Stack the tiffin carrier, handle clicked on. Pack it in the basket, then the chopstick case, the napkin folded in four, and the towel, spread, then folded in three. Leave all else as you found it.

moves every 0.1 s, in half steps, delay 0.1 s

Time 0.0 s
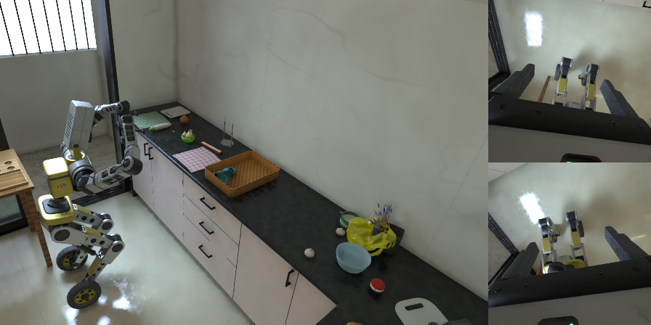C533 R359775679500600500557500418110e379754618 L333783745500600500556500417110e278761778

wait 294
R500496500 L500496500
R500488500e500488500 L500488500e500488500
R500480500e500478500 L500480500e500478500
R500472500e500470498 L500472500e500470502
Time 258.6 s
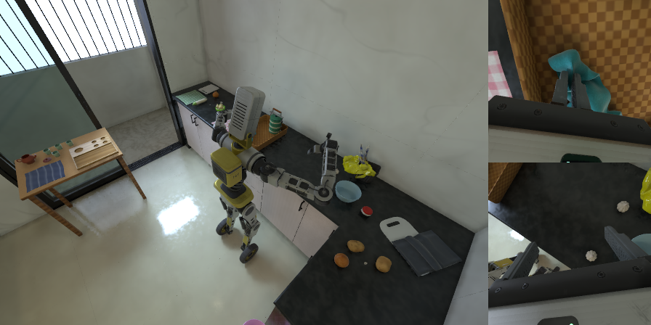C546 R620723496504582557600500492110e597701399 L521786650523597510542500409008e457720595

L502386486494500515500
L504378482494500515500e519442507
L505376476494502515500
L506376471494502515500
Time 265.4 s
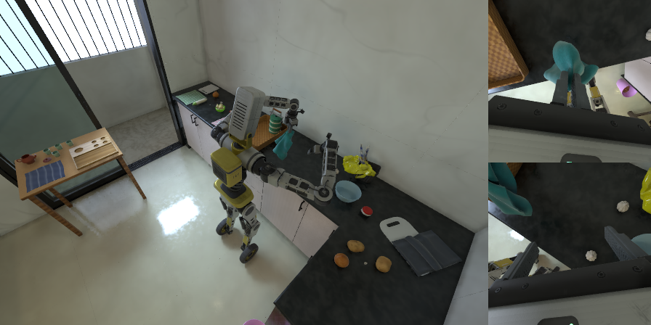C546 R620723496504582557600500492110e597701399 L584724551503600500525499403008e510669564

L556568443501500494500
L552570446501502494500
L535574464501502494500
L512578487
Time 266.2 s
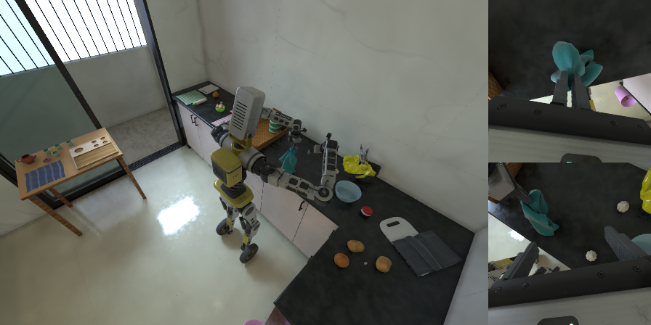C546 R620723496504582557600500492110e597701399 L592756543505600500525499403008e521684559

L458568543499502504500
L456568543499500504500e479520536
L456564543499500504500
L456558543499502504500
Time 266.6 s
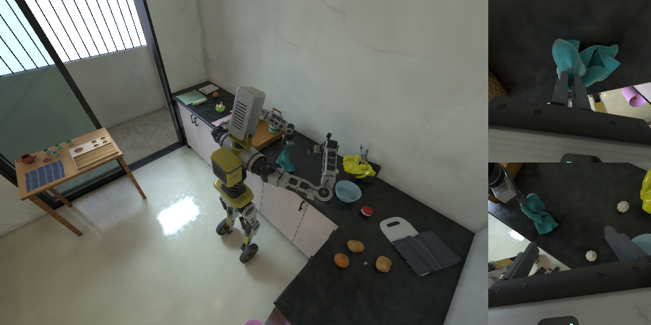C546 R620723496504582557600500492110e597701399 L582772552501600500525500403008e517690568

L456552545
L456546545500500502500
L456542545
L453542546e461524537
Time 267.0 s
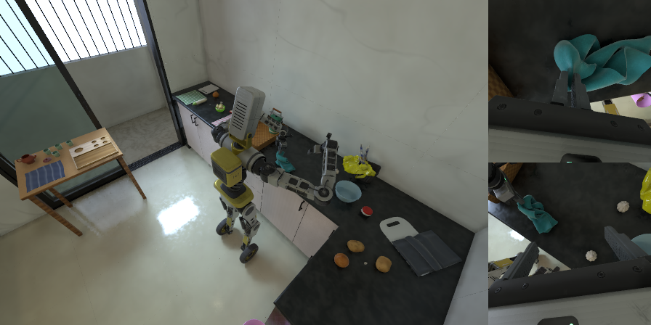C546 R620723496504582557600500492110e597701399 L573783562500600500525500403008e511694575

L455540547
L456538545
L460534539e464524527
L468528530e467528524
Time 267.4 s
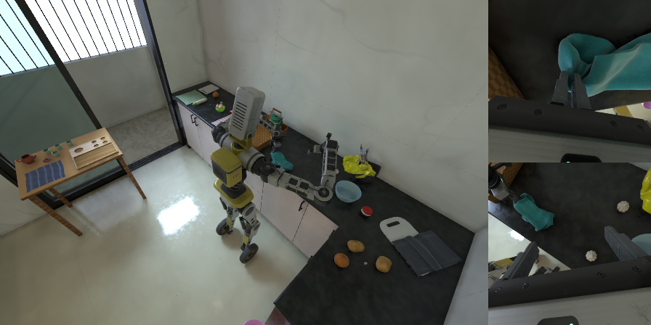C546 R620723496504582557600500492110e597701399 L563791572500600500525500403008e503699583

L481514518
L493504507
hold
hold
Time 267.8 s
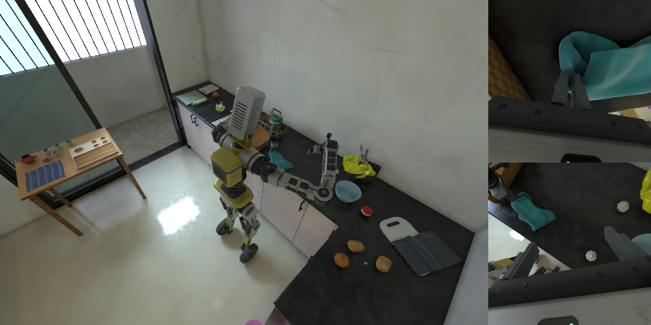C546 R620723496504582557600500492110e597701399 L559794575500600500525500403008e498703586

R508508485492496499500 L500500500500500500522
R521516464484492500500
R531526446478490501500
R537530432472488500500
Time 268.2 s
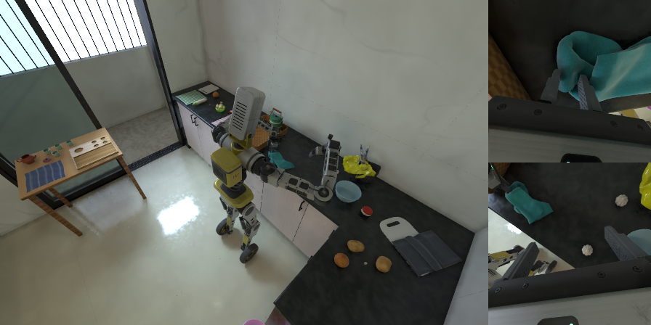C546 R623725491502586551600499496110e597701399 L559794575500600500525500403030e498703586

R540532429470486500500 L493494507
R537530434470486500500 L484484514
R529524447476488499500 L484464514
R521516464484492500500 L486446512
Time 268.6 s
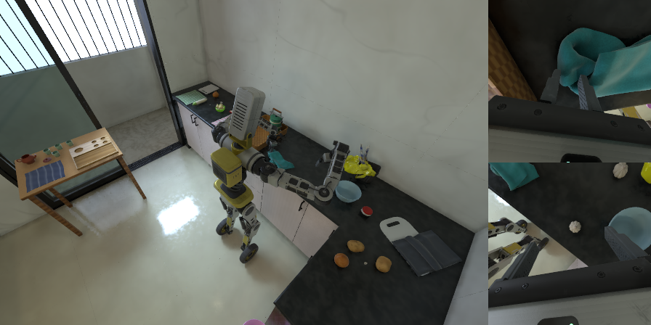C546 R631732476498595531600500507110e597702400 L557792577500600500525500403030e496701587

R513508480490498499500 L476434515500500498500
R503502494496500499500 L461430519501500496500
L444422527501500494500e421448520
L434412529501500492500
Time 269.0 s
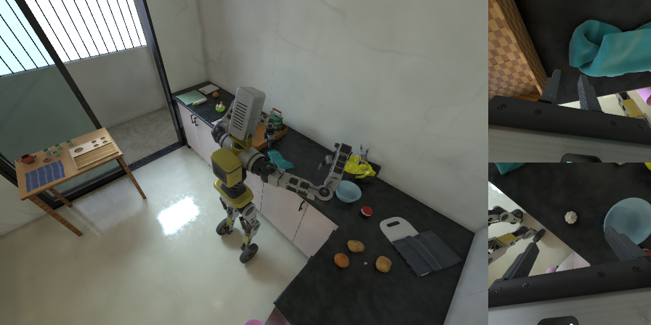C546 R633733473497597526600500509110e598702400 L549774582503600501525500403030e482690592

R500500500 L427406531503500492500
L425406532503500492500
L425406534501500492500
L425408534501500492500e390484489
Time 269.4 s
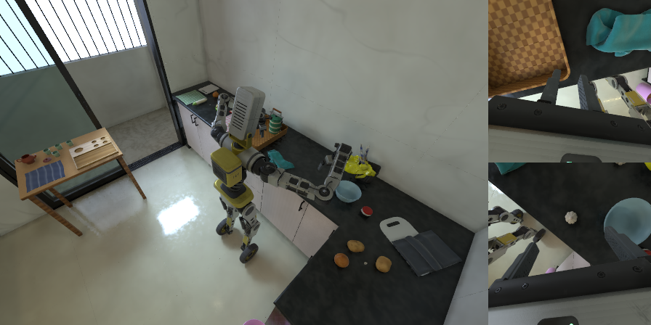C546 R633733473497597526600500509110e598702400 L535756588509600503525500403030e463684593

L429412533503500492500
L434418527503500494500
L449438521501500496500
L468458516500502498500
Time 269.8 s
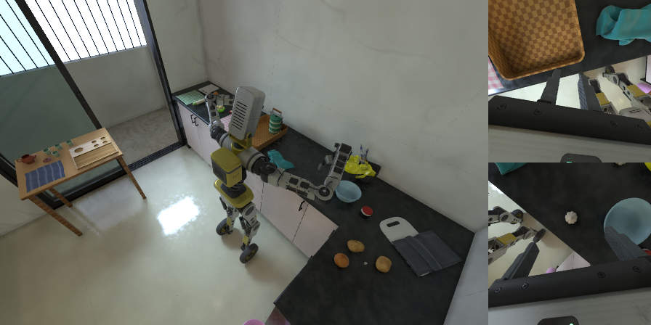C546 R633733473497597526600500509110e598702400 L520738594516599504525500403030e441683591

L485478510
L496492503500500500500
hold
L500502500
hold
